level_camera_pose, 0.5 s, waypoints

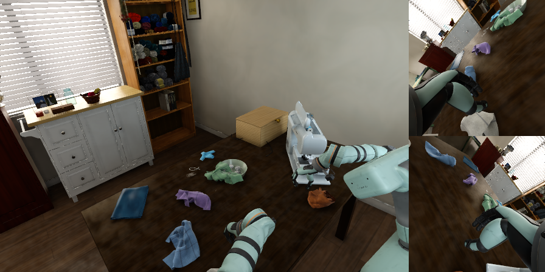R 368 684 763, 0 100 0, -84 0 54, 30, tips 13 18 105, 18 60 105, 3 60 105. L 53 717 530, 0 100 0, 69 0 -72, 19, tips 12 -23 104, 18 -55 106, 3 -55 105. Base. Camera 845, -4 47 88, 100 8 0
R592671441500600500416500554030t500500500i500500500m500500500 L513679382500600500569500428019t500500500i500500500m500500500 B500500500

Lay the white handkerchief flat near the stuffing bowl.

R592671440499600500415499553030i500501500 L516683379500600500584500445019i500500501
